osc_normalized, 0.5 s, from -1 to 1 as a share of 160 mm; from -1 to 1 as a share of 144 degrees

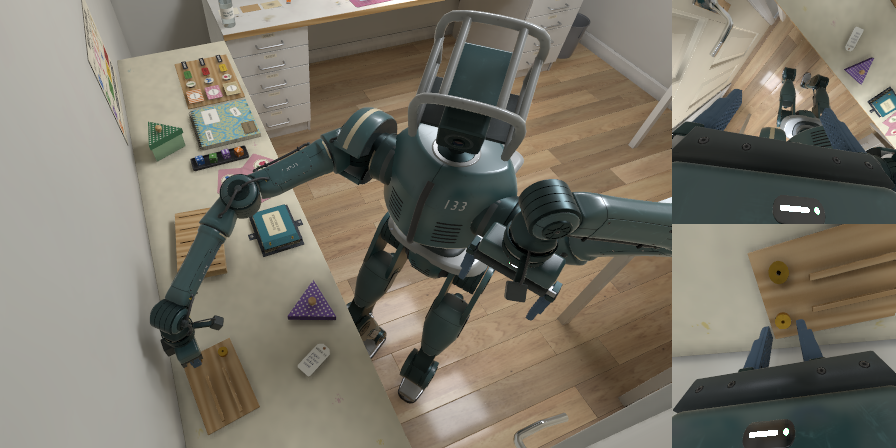R 613 -295 52, 0 1 -100, 38 93 1, 35. L 279 215 481, 0 0 -100, 0 -100 0, 110. Base. Camera 732 219 1114, -49 -37 -79, -62 78 2

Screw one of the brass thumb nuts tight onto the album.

[-0.002, -0.005, -0.076, 0.000, 0.000, 0.000, 0.37, 0.000, 0.000, 0.000, 0.000, 0.000, 0.000, -1.00, 0.000, 0.000, 0.000]
